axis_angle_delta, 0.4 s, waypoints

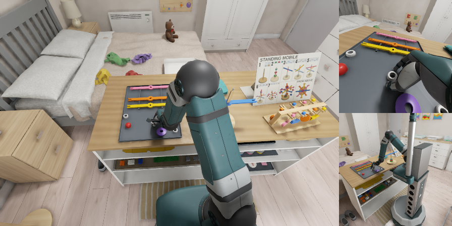R 560 207 801, 14 48 -87, 97 -25 2, 26, tips 15 19 124, 15 75 126, 6 43 74. Base. Head -5 50. Camera 17 166 1520, 64 -6 -77, -10 -100 0

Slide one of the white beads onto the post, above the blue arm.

position: 0.0 0.0 0.0; rotation: -0.03 -0.51 -0.86 0.1; gripper: 1.8; thumb: 0.0 0.5 0.0; index: 0.0 -0.6 0.0; middle: 0.0 0.0 -0.1
base: 0.0 0.0 0.0
